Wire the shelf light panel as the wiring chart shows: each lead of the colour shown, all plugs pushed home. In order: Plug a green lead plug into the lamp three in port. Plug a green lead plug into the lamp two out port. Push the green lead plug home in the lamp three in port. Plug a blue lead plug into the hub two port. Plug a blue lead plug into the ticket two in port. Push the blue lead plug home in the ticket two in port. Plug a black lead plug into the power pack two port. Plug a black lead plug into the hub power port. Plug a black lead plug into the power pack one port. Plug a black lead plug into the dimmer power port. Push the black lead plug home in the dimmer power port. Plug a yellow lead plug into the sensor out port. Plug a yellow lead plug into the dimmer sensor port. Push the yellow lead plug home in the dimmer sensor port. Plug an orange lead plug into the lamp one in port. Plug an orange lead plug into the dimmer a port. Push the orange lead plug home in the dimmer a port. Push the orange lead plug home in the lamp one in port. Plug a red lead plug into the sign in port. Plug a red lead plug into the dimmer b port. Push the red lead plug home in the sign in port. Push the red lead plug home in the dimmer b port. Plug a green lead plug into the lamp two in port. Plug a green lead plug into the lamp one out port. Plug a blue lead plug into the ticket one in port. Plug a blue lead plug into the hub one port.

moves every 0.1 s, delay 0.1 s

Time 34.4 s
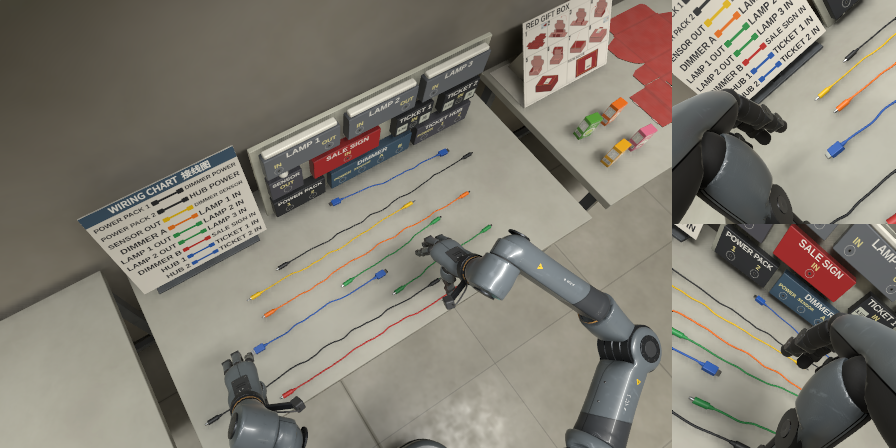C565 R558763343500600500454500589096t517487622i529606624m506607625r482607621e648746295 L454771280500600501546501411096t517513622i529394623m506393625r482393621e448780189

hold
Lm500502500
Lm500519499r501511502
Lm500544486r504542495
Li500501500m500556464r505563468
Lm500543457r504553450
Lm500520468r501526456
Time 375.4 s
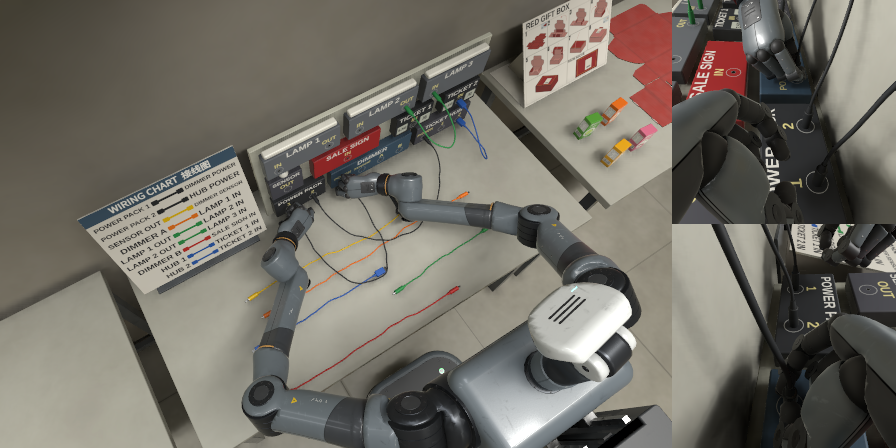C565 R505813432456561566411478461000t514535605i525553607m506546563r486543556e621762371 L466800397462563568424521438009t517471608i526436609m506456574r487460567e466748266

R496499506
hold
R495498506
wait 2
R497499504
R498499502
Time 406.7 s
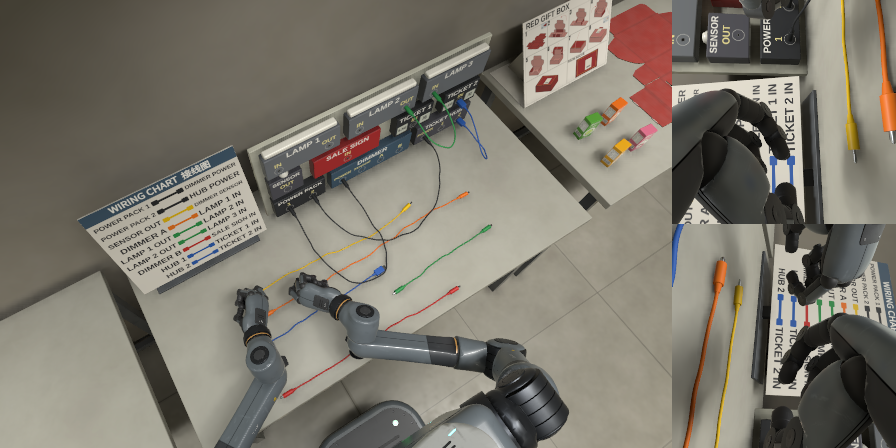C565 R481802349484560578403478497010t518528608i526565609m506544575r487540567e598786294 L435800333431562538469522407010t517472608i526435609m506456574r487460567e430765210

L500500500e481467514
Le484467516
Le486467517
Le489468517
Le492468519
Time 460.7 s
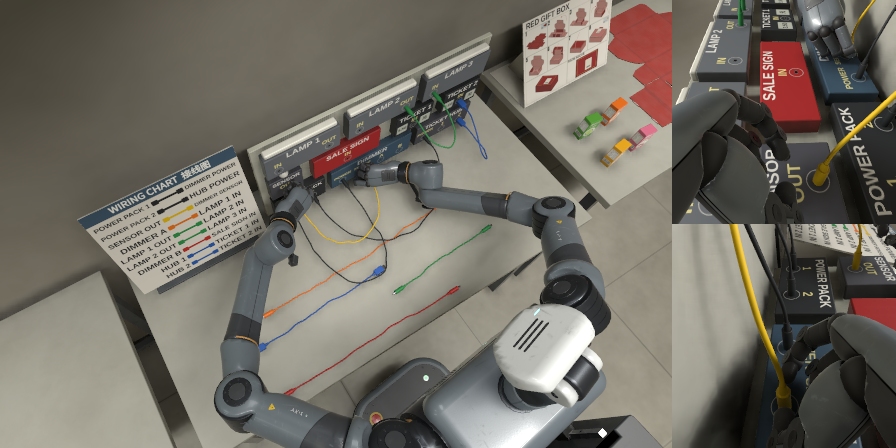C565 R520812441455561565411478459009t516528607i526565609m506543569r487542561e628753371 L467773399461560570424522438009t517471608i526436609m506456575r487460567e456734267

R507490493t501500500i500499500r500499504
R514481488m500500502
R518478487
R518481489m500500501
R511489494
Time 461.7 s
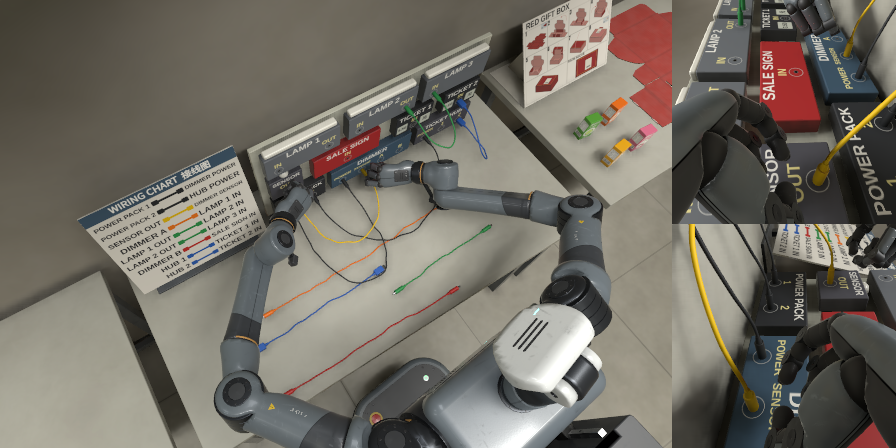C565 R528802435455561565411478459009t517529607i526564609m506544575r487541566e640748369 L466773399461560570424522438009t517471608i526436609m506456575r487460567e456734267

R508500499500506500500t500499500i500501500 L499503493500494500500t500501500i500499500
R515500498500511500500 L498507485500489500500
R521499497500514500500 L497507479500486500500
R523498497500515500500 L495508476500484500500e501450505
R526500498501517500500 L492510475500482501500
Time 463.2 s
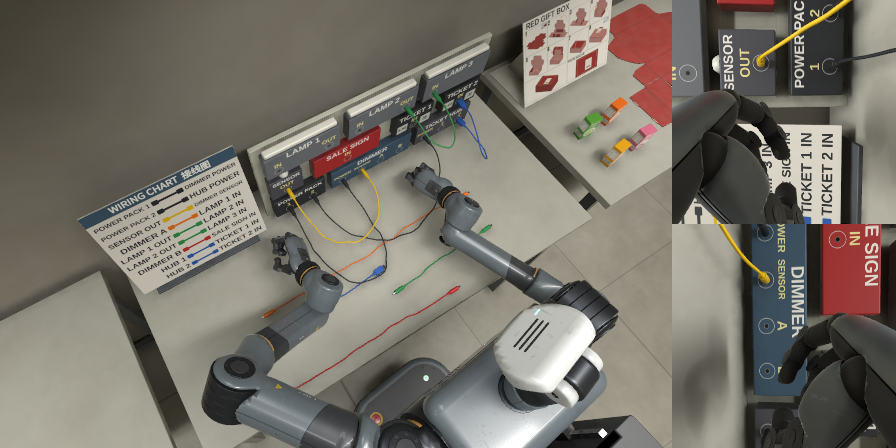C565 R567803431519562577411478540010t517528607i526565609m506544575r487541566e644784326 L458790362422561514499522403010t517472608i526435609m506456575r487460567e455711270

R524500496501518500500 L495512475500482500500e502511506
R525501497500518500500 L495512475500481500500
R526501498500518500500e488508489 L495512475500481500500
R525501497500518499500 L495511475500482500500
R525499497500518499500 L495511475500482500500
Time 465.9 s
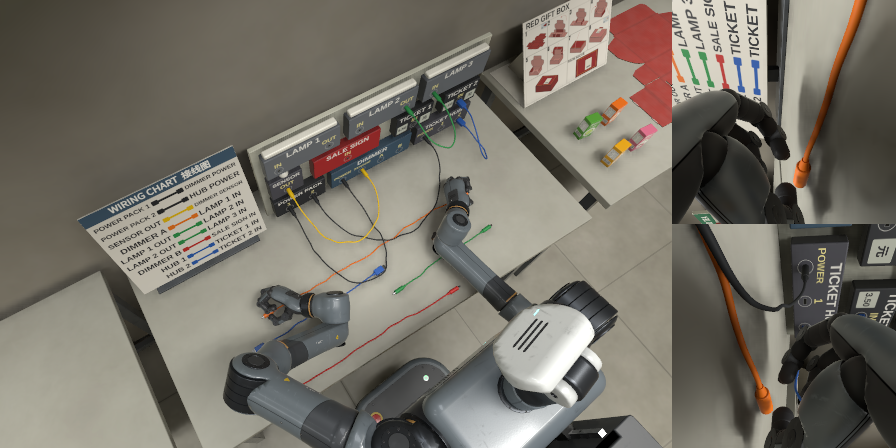C565 R598818426567561543462478590010t517528607i526565609m506544575r487541566e627793312 L449817330432561460563522426010t517472608i526435609m506456575r487460567e459733275

L500502500
hold
R500500500
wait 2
R500502499500499500500 L500503500
R500504499t500502500i500497500 L501506501t500497500i500503500
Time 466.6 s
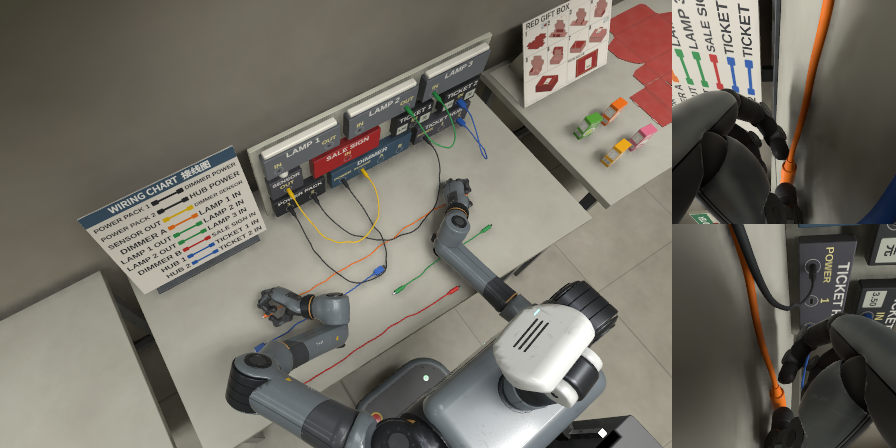C565 R598820426566561543462478590010t517528607i526565609m506544575r487541566e628792312 L449819330432561460563522426010t517472608i526435609m506456575r487460567e459734275

R500503500500499500500t500505500i499495500 Lt500495500i499505500
hold
Ri500495500 Li500505500
R500502500i500495500 Li499506500
Ri499495500
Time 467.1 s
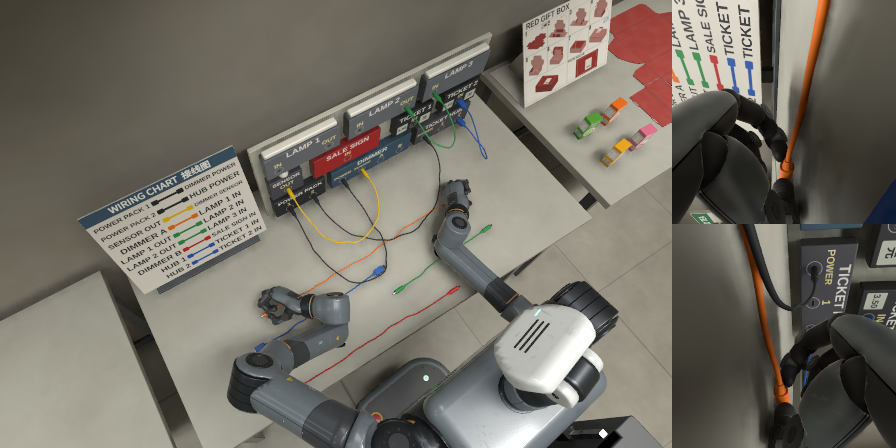C565 R598821426566561544461478589004t517532607i525561609m506544575r487541566e628792311 L449820331431561460563523426004t517468608i525438609m506456575r487460567e460735276

Rt500502500i499495500 Lt500498500i499506499
Rt500503500i499495500 Lt500497500i499506499
Rt501500500i500499499 Li499506499
Rt501502499i500497498m500500499r500500499 Lt500501499i500501499
Rt501504497i499495496m500500497r500500497 Lt501499498i500503498m500500499r500500499
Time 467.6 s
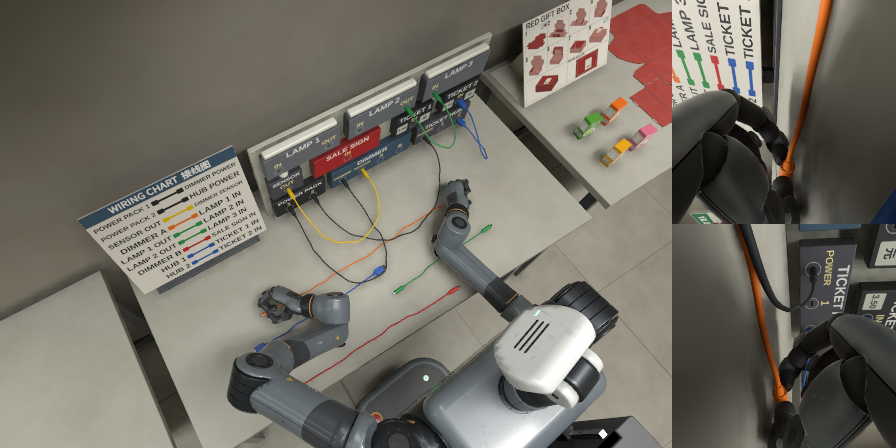C565 R598821426566561545461477589000t517533608i525557610m506544575r487541566e628792312 L449820331431561461563523426000t517466608i525442609m506456575r487460567e460735276

Rt501505497 Lt501497498i499505497m500500497r500500497
Rt501505498i500494497m500500497r500500497 Lt501495498i499506497
Rm500500497r500500497 Lm500500497r500500497
Rm500500497 Lm500500497r500500497
Rm500500497r500500497 Lm500500497r500500497
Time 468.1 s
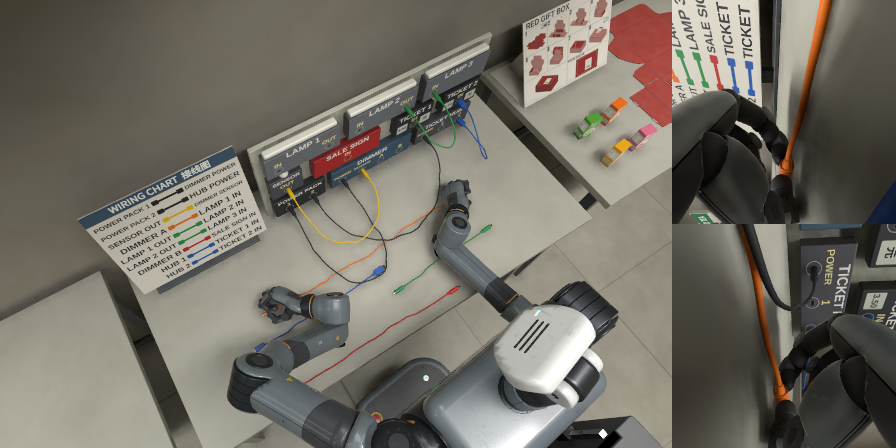C565 R598821426566561544461477589000t517534607i525556608m506544571r487541562e628792311 L449820331432561460563523426000t517465607i525442608m506456572r487460564e460735276

Rt501505498m500500497 Li500506498m500500497r500500497
R500500499t501507498i499492497m500500497r500501497 L501502498t501495498i499508497m500500497r500500497
R501490495t502512495i499488494m500500497 L504493495t502490495i499512494m500500497
R502478491t503514493i499486492 L508481492t502487494i499514492m500500497r500499498
R504470486t502512495i499489494m500501498r500501498e507498490 L511472490500501500500t502487494i499513492m500500497r500499498e493482493
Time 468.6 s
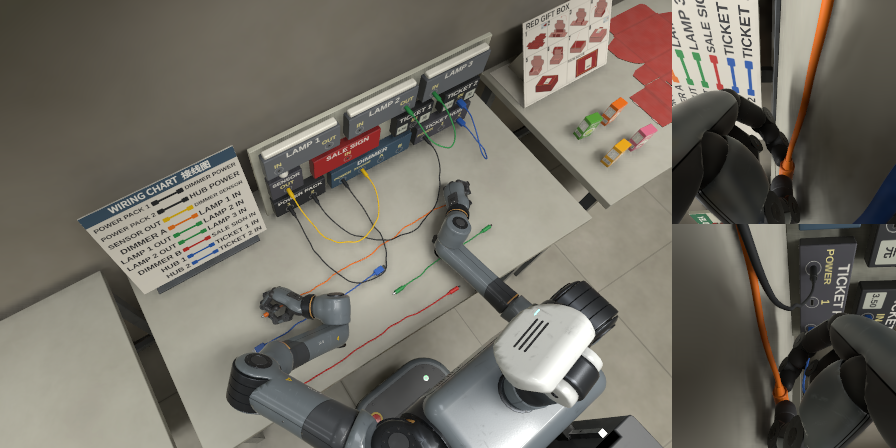C565 R598819425566561544461478589000t517534607i525556609m506544566r487541558e629792310 L450819330432561460563522426000t517465607i525443609m506456567r487460559e459734275

R507469482500500500500t502507497i500493496m500501498e516496491 L513470486t502492497i499509495e493481492
R511475477500499500500r500501499e521494485 L517475480500501500500t502491496i499510494m500499498r500499499e493486489
R514482472500498500500t502509496i499491495 L519482475500502500500t503489495i499511493e494491488
R515485470500497500500t502510495i499490493 L519486473500503501500t503488494i499513492r500499499
R515486469500496500500t503512495i499488493 L520487472500504501500t503486493i499514491r500499499
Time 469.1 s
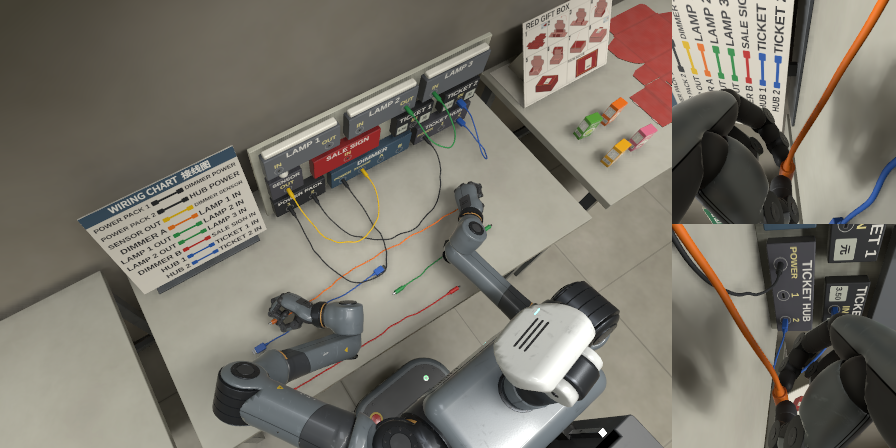C565 R603805414564561545459478588000t516534607i525556610m506545564r486543556e637790302 L458805321431562462561522424000t516465607i525443609m506455563r487458557e455726269

R514485470500494500500t503513494i499487492 L520486474499505500500
R513483472500493500500t504515493i499486491 L520484477499507500500e497489493
R510484476500493499500t504514493 L518484482500507500500t504486493e501478507
R507486481500494499500t503509496i499491494 L514486486500506500500e503471514
R503492490500496500500t503508497i500492495m500500499 L507492492e504481511
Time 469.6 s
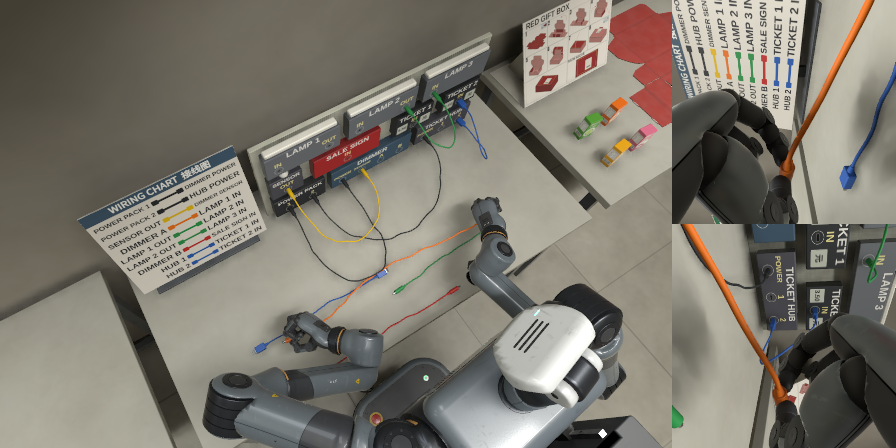C565 R609797398559561553449478583000t516534608i525556610m506545563r486543556e650781286 L469797308427562471552523417000t516465607i525443609m506455563r486457556e453720265

R501498497t503507497 L502498498499501500500e501495503
Lt504487494i499513491e500501500
Lt503492497i499509495
Lt502494498i499507496
hold
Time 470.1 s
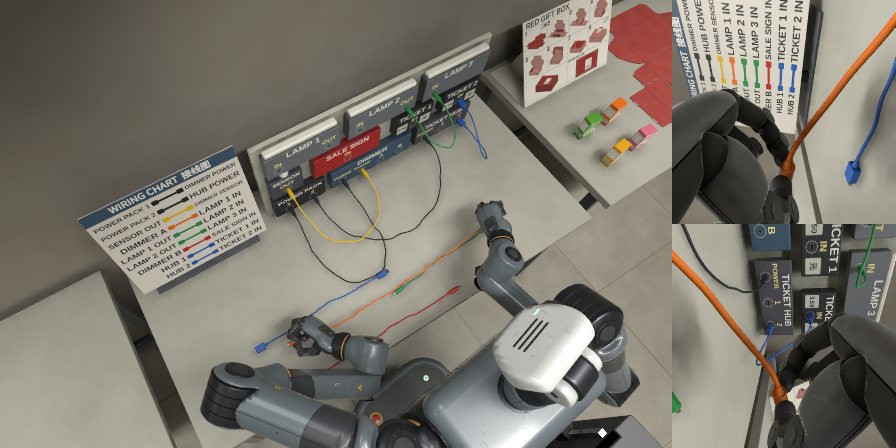C565 R610794396557561555446478581000t517534608i525556610m506545563r486543556e653779282 L471795306426561473549522416000t516465607i525443609m506455563r486457556e454715268

L501499500
R501501500 Le502498503
L500500499
hold
hold
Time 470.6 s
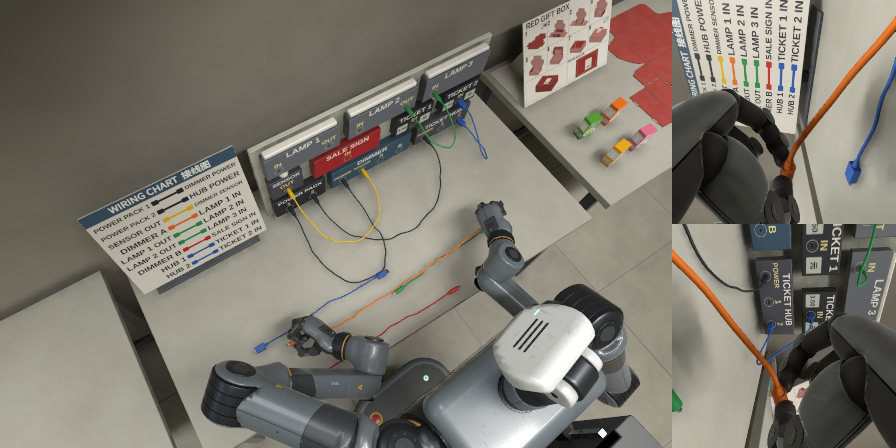C565 R611795396557561555446478581000t517534608i525556610m506545563r486543556e653779282 L471795306426561473549522415000t517465607i525443609m506455563r486457556e455715269

hold
R492500506500495500500 L492490506500504500500e495493484
R483501511500490500500 L485479513500510500500e492484468
R477502515500486500500 L483472520500514500500t502493497i499508495e491483456
R474502517500483500500 L485469526500517499500t502491496i499509494e494485451
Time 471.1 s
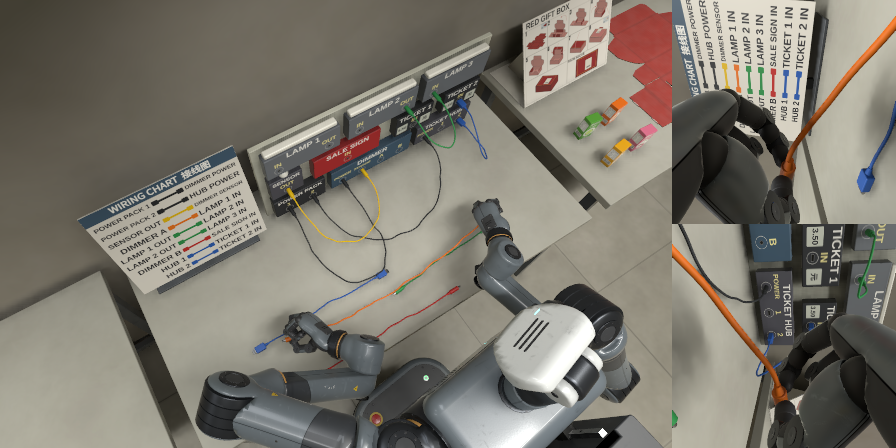C565 R607795398553561559440478577000t517534608i525556610m506545563r486543556e654779286 L468790309424561478543522412000t517465607i525443609m506455563r486457556e453711262

R473502519500482500500t502508496m500500501 L488470530500518499500t502490495i499511493e497490454
R472502520500482501500t502510495i499490494 L491471533501518500500t503488494i499512492e500491464
R472503520500482501500t502512494i499489493 L494472536501518500500t503487493i499513491
R472503519500482500500t503513494i499488492 L496473538500519500500t504485493i499515490
R472503519500482500500t503514493i499486491 L498475538500519500500
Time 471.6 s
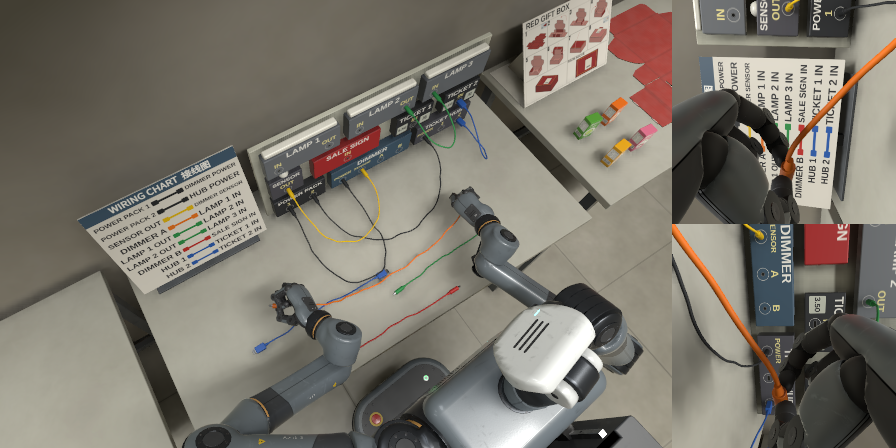C565 R591796409531561573418478553000t516534608i525556610m506545563r486543556e660778301 L462774326421562504512522403000t517465607i525443609m506455563r486457556e451704241

R472503519500482500500t504516492i499485490 L499475538500518499500
R472503519499481500500 L500477539500518499500
R471503519499481501500 L502478540500518499500
R471503519500482501500 L503480541500518499500e502489508
R472503519500482500500 L503481542501519499500e502490511
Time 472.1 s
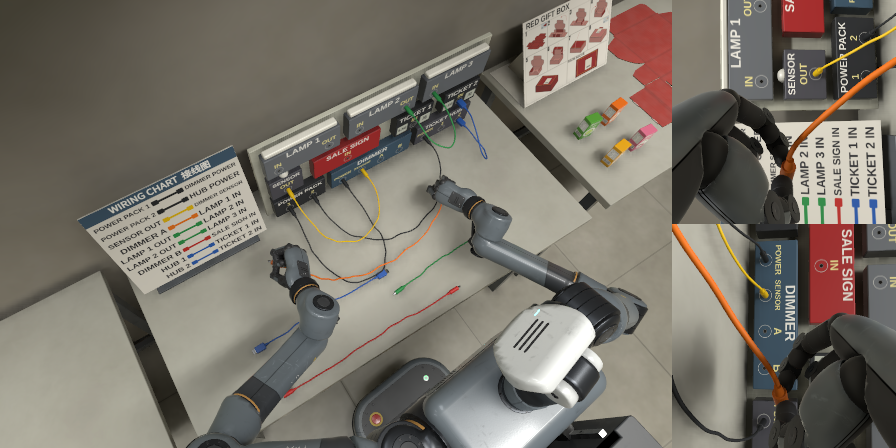C565 R574798421505562579405478522000t516534608i525556610m506545563r486543556e664771323 L462760348427562530479521405000t517465608i525443609m506455563r486457556e453698239

R472503518499482500500 L503483542500519499500
R472503518499482500500 L504484541500518499500
R472503519499481500500 L504485542500518499500
R472504519499481500500 L504488542500518499500
R472504519499482501500 L504492541500518499500
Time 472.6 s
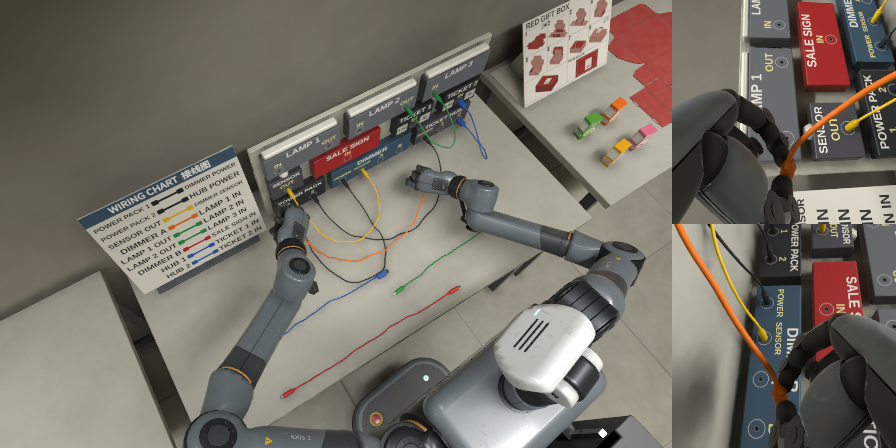C565 R558800431478562575403479489000t516534608i525556610m506545563r486543556e662757348 L464750372442562552448521417000t517465608i525443609m506455563r486457556e454694247

R473504518500483500500 L503495539500518498500
R477503516500485500500 L502499534500516498500
R483501513499488500500 L501501526500512499500
R491500507499493500500t504514493i499486491 L501501514500507500500
Rt504512494i499488492 L501500504t503487494i499514491
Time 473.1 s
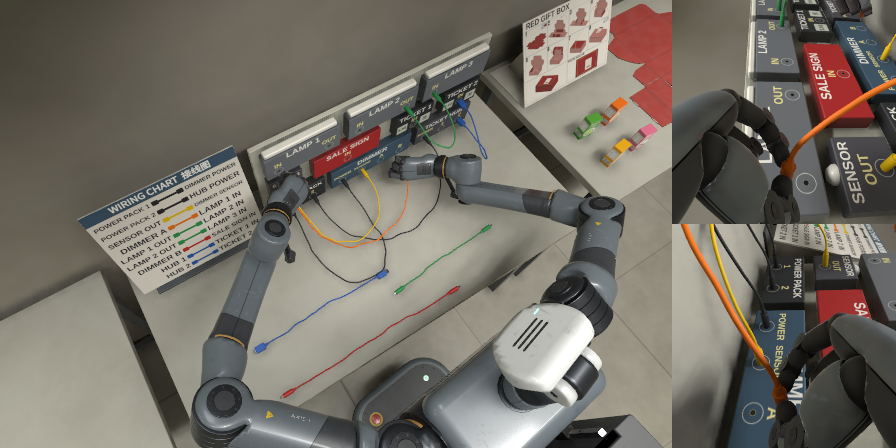C565 R544801441457562566410478462000t516534608i525556610m506545563r486543556e649743367 L466748392460563567426521436000t517465608i525443609m506455563r486457556e453703260

Rt503508496i499492495m500500499 Lt503488494i499513492
Rt503507496 Lt502493497i499509495
R499500499 Li499508495
hold
R499500500 Lt502493497
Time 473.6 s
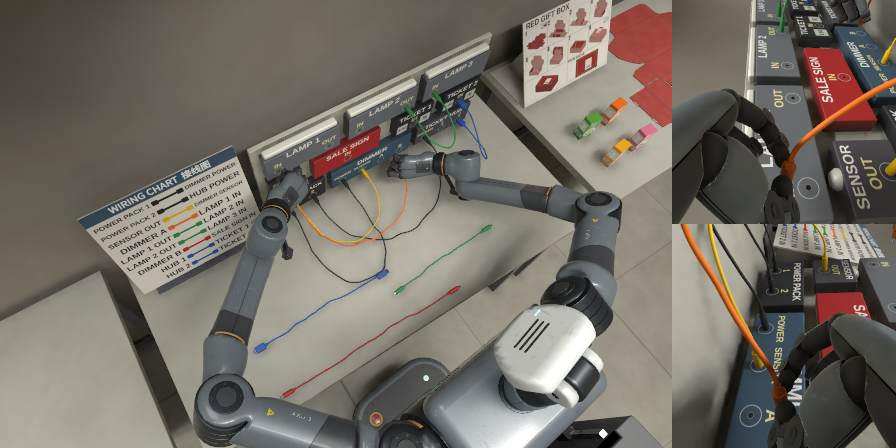C565 R543801441456562565411478460000t517534608i525556610m506545563r486543556e647742368 L466748393462563568424521438000t517465608i525443610m506455563r486457556e453704261

R499500499 L500500500
R499500499
hold
hold
hold
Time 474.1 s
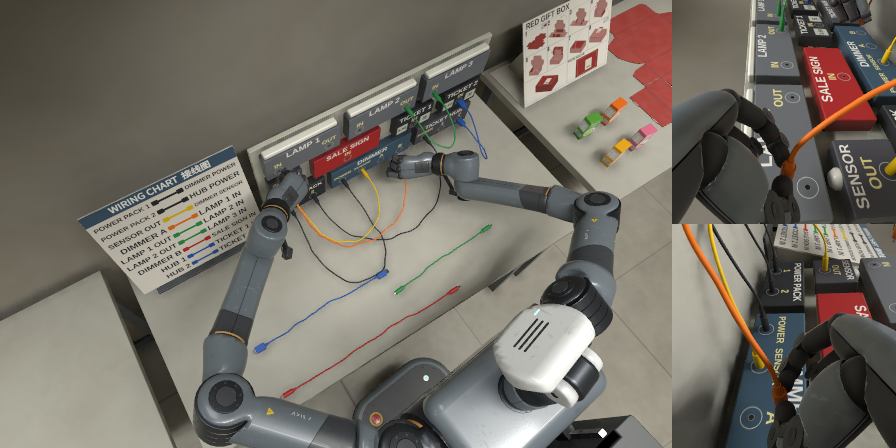C565 R543801441456562565411478460000t517534608i525556610m506545563r486543556e647742368 L466748393462563568425521438000t517465608i525443610m506455563r486457556e453704261

R495508502501500500500t502511495i499490494m500500501 L500508505t502490495i499511493
R490517505t503512494i499489493 L500515511t502489495
R488521507501500500500t503513494i499488493 L499518514i499512492
R489519507 L499515513t503488495
R492514506501500501500 L499509510501500500500
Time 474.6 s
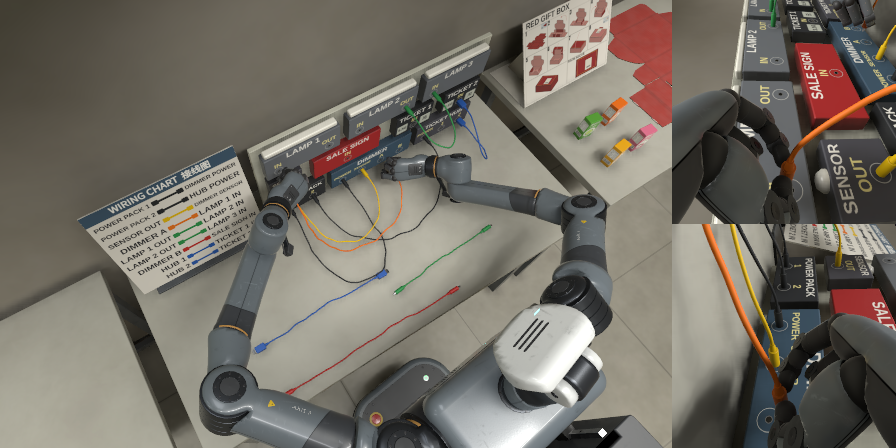C565 R539808443456561565411478460000t517534608i525556610m506545563r486543556e642747369 L466755398462563568425521438000t516465608i525443610m506455563r486457556e454709265

R494505506i499488492 L498504506
R495501505 L497501505
R496500505 L497500506
R498501504
R500500502
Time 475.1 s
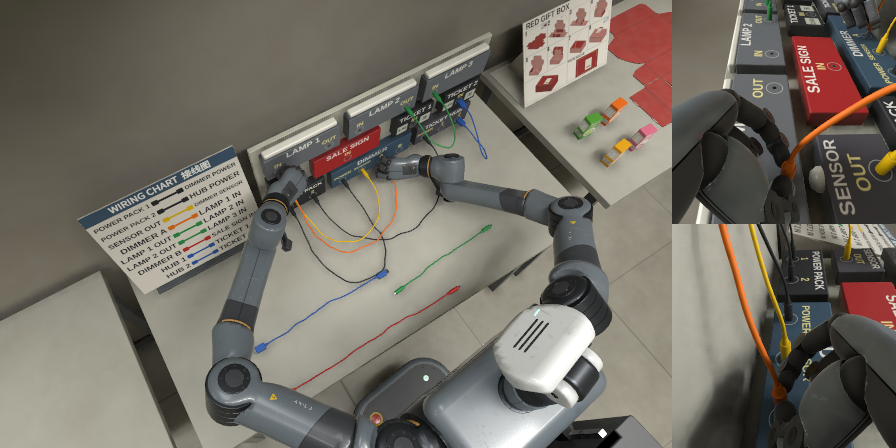C565 R536811446455560566411478460000t517534608i525555610m506545563r486543556e636751370 L464756402462563568425522438000t517465608i525443610m506455563r486457556e455713269

hold
hold
hold
L499500500
hold
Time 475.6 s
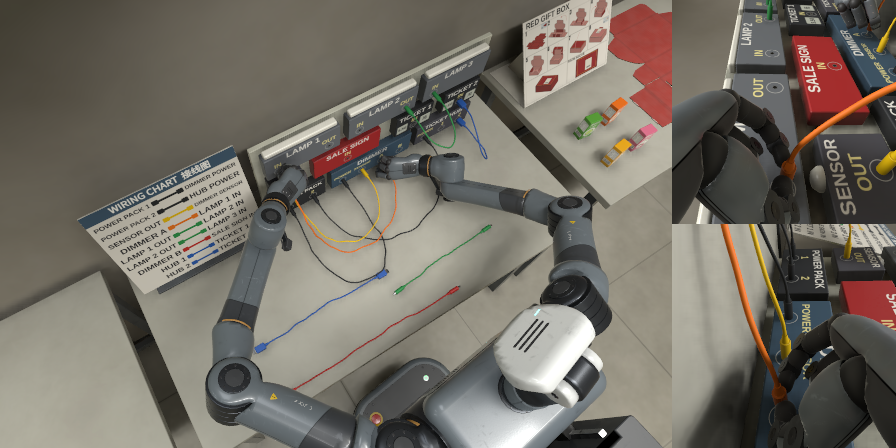C565 R536811447455560566411478460000t517534608i525555610m506545563r486543556e636751370 L464756402462562568425522438000t517465608i525443610m506455563r486457556e455714269

R501499500
R501499500
hold
hold
R500501502 L500500502
R499502503 L499499503
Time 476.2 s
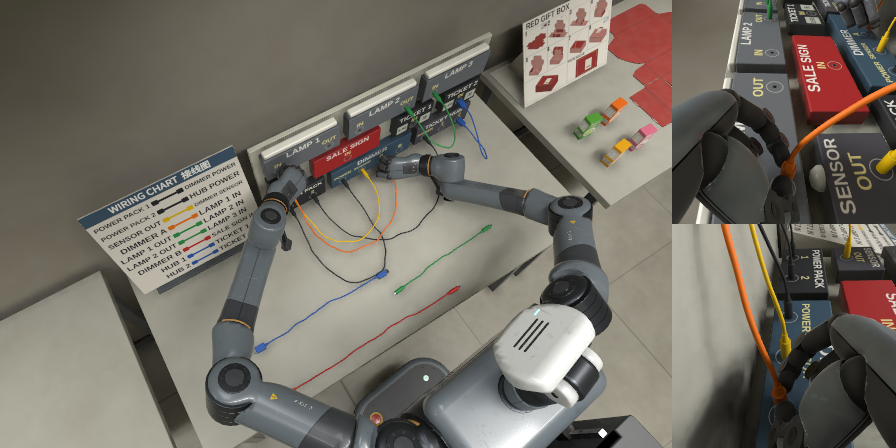C565 R536811447455560566411478460000t517534608i525555610m506545563r486543556e636750370 L464756402462562568425522438000t517465608i525443610m506455563r486457556e455714269

R499501503 L499499504
R499500503 L499500504
R498500503 L498500503
R498500503t503514493i499487492 L498500502
R498499504t504517491i499485490 L498500502
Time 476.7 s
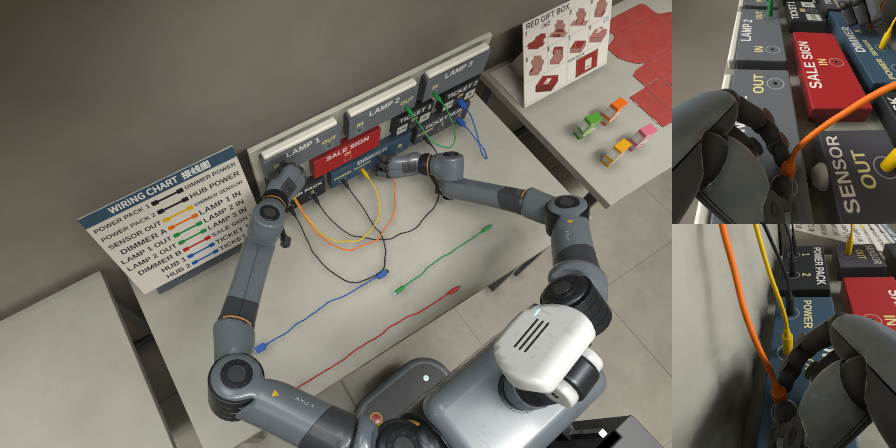C565 R536811448455560566411478460000t517534608i525555609m506545563r486543556e634751371 L463756404462562568425522438000t517465608i525443609m506455563r486457556e456714271

R497500504t504519490i499483488 L498501503
R498500504t505521488i499481486 Lt503487493i499513492
Rt505523486i499479484 Lt503484491i499515490
Rt505525484i498478482 Lt504482490i499517489
Lt504479488i498519487
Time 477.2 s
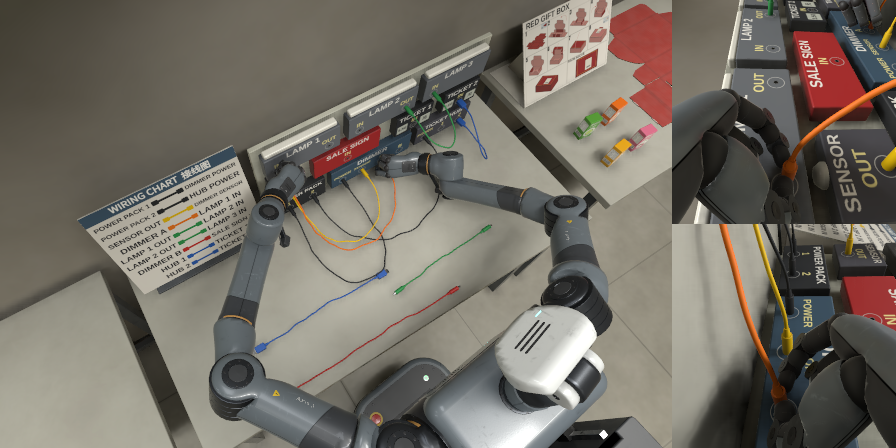C565 R535811448455560566411478460000t517534608i525555609m506545563r486543556e634751371 L463756404462562568425522438000t517465608i525444609m506455563r486457556e456714272

Lt505476485i498522483
R498500504 L498500502t505475484
L498499503
R497500505
L498500503
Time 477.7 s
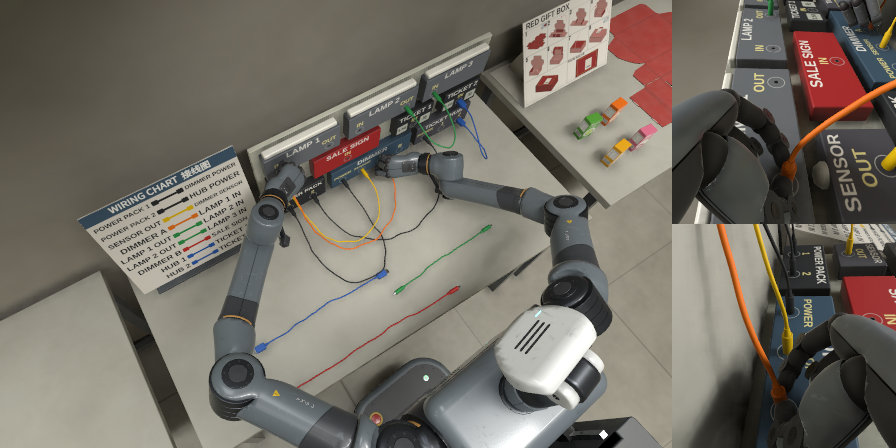C565 R535811448455561566411478460000t517534608i525555609m506545563r486543556e634751371 L463756404462562568425522438000t516465608i525444609m506455563r486457556e456714272

L498501503
L498501503
L498501503
hold
hold
hold
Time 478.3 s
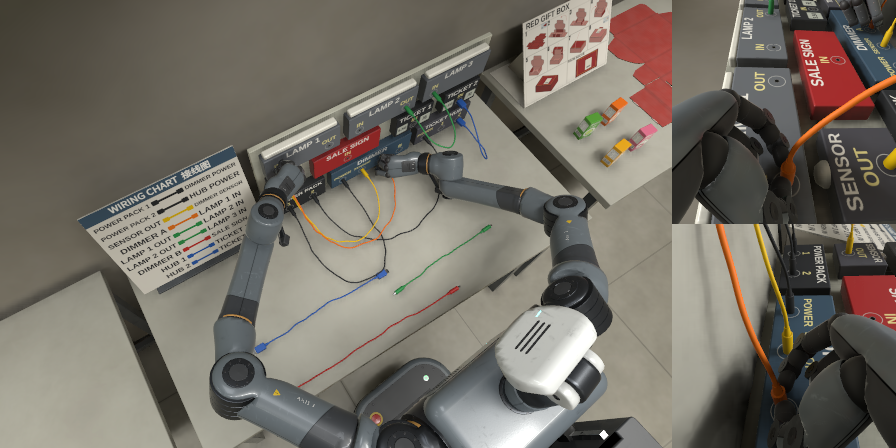C565 R535811449455560566411478460000t517534608i525555609m506545563r486543556e633751371 L463756404462562568425522438000t515465608i525444609m506455563r486457556e456714272

hold
hold
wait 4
R497500504504500493500 L498501503t508475483
R496500504508500486500 L499502504
R496501504510500484500 L498502504
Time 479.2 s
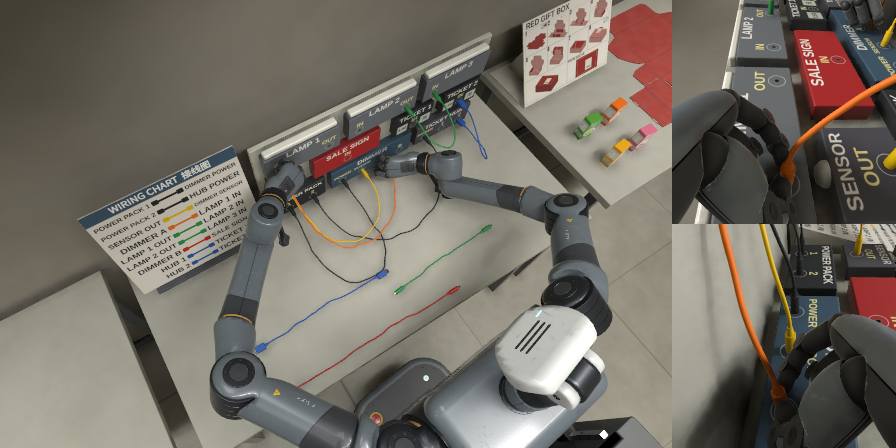C565 R535811449460561568410486459000t517534608i525555609m506545563r486543556e633750372 L463756404462562568425522438000t515465608i525444609m506455563r486457556e456714272

R496501503510500484500
R496501503510500483500
R496502503509500485500
R497501504502500497500 L497502504
R498500505494500510500
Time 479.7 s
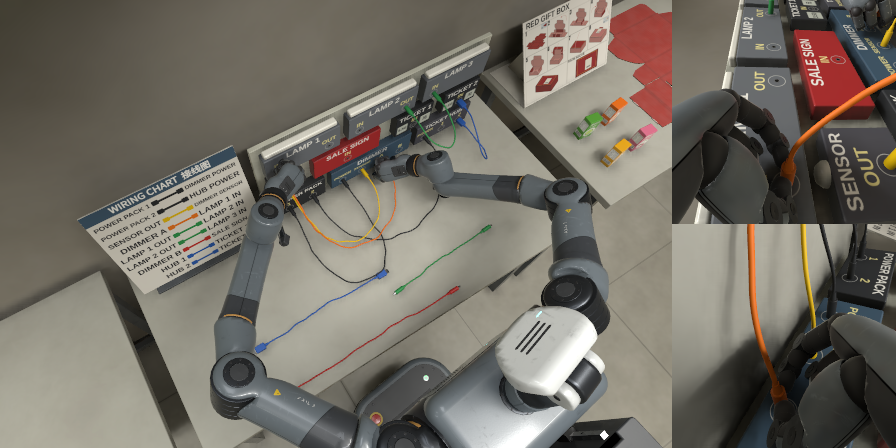C565 R535811449476557579410517460000t517534608i525555609m506545563r486543556e631740376 L463756404462562568425522438000t515465608i525444609m506455563r486457556e456714272

R499500505490500515500
R499500505490499516500
R499500505490500517500
R498500505490500517500
R498499505490500517500
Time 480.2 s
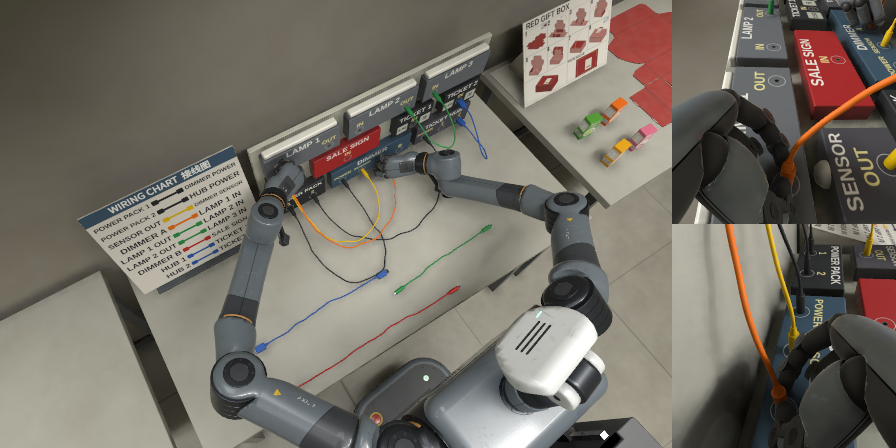C565 R535811449459561568410484459000t516534608i525556610m506545563r486543556e633749372 L463756404462562568425522438000t515465608i525444609m506455563r486457556e456714272

R498499505491500514500
R498501504498500503500
R497501504506500492500
R497500504506500492500
R497500504
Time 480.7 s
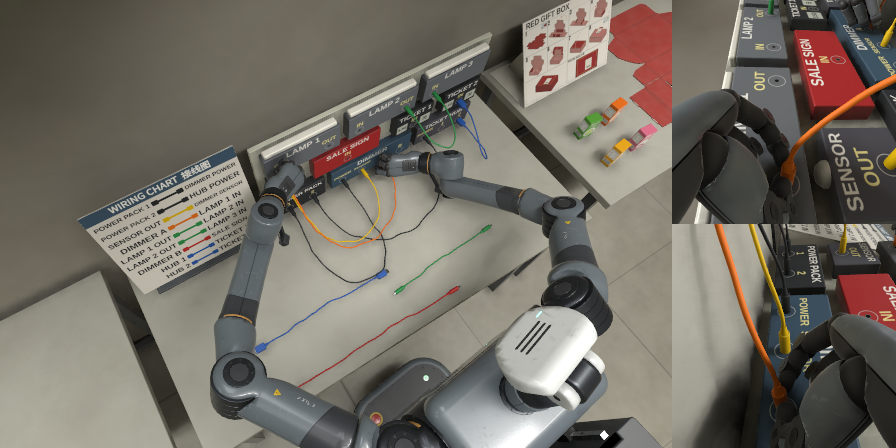C565 R535811449454560565412477460000t515534608i525555609m506545564r486543556e632752371 L463756404462562568425522438000t515465608i525444609m506455563r486457556e456714272

R497502503500500499500
hold
R497501503500500499500 L498502504499500501500t509475482
R497502503504500493500 L499502505495500507500
R496502503508500487500 L499503506492500513500
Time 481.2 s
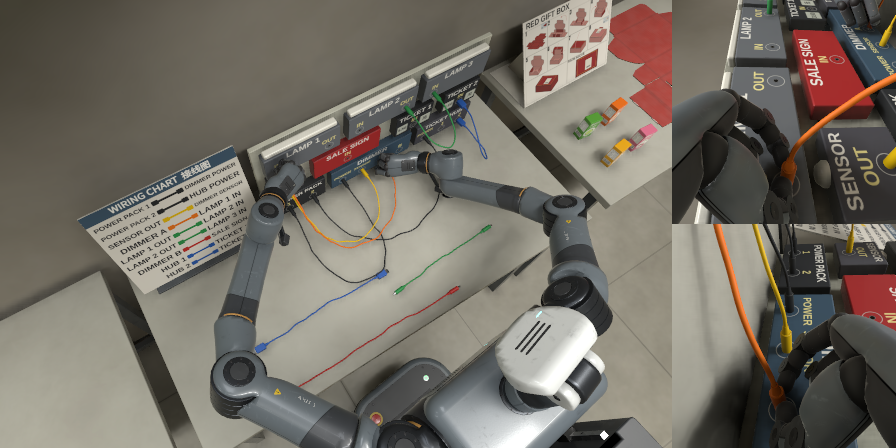C565 R535811449456561566411480460000t515534608i525555609m506545563r486543556e633751371 L463756404461563567424519438000t516465609i525444609m506455563r486457556e456714273

R496502503510500484500 L499502505490500516500
R496502503510500484500t507526483i499479484 L499502505490499516500
R496503503510500484500 L498502504490499516500
R497503503508500486500 L497501504491500514500
R498502504501500497500 L496501504497500503500t506474481i499521485
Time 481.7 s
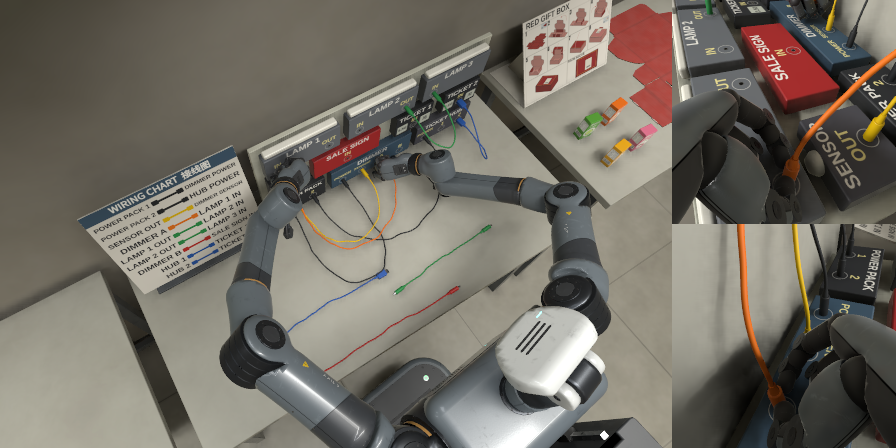C565 R535811449474558578410514459000t517534609i525555608m506545564r486543556e632742375 L463756405443560557423486437000t518466609i525444609m506455563r486457556e466692283

R498501504494500509500 L496501503505500491500
R498501505491500514500 L496502502509500485500
R498501505490500516500 L496502503510500483500
R499501505490499517500 L496502503510500483500
R499501505490499517500 L497502503510500484500
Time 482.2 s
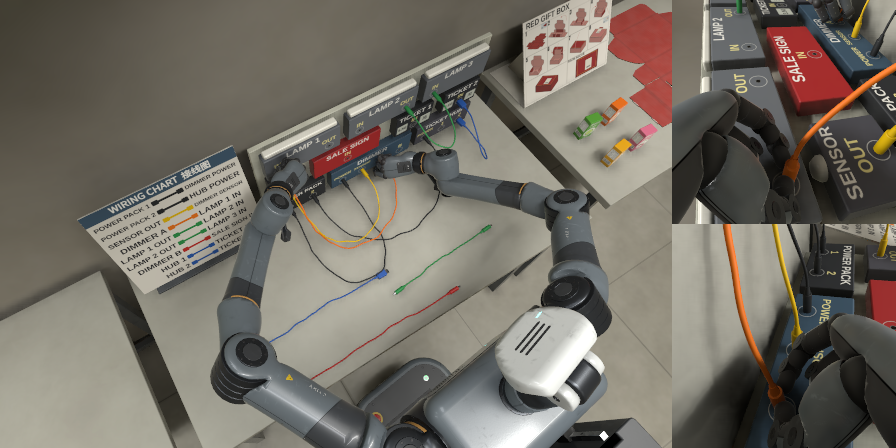C565 R535811449463561570409492459000t517534609i525555608m506545564r486543556e633747373 L463756405455563563423508437000t517465609i525444609m506455563r486457556e460701278

R498501505490500517500 L497503503510500484500
R498501505491500514500t506526482i498479486 L497503503509500486500
R497501505498500503500 L498503504502500497500
R496501504505500492500 L499502505495500508500
R496501504505500492500 L498502504495499508500
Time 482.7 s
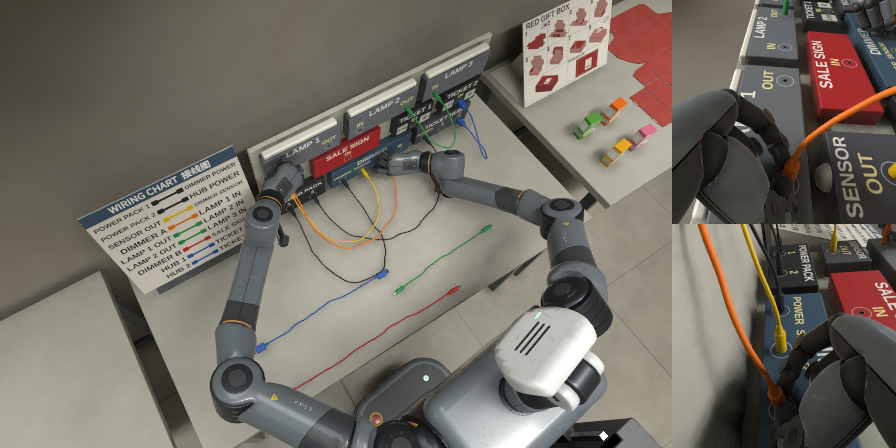C565 R535811449452561563412472460000t516534609i525555609m506545563r486543556e632753370 L463756405465562570426527439000t517465609i525444609m506455563r486457556e456720271

hold
hold
R496502505 L499502502
L500502501
L501502501t506476483i499520486
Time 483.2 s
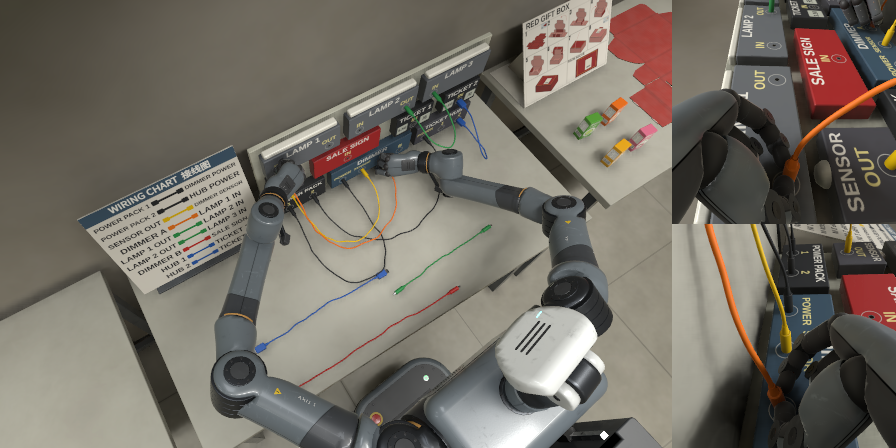C565 R535811449455561565411478460000t516534609i525555609m506545564r486543556e632751371 L463756405461563568425522437000t517465609i525444609m506455563r486457556e456714273

Rt507527481 Lt505479486i499517489m500500499r500499499
Lt505482487i499515491
R496502506 L500502501t505479485i499517489
Lt506477484i499519487r500500501
R497502504 L501502501t506475482i498521485m500500501
Lt506476483i499520486
